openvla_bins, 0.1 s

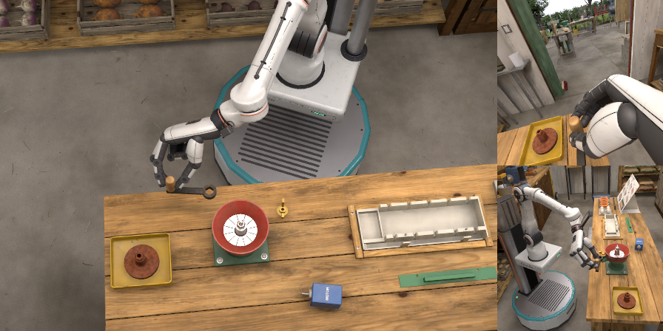R -196 39 1708, -26 90 34, -94 -32 12, 17, tips 20 48 176, 34 87 178, 9 87 177, -14 60 80, -31 59 73. Base. Camera 1764, 3 -40 -91

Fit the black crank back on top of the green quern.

138 130 111 128 131 134 5 128 128 128 128 128 128 128 128 128 128 128 128 128 128 128 128 128 128
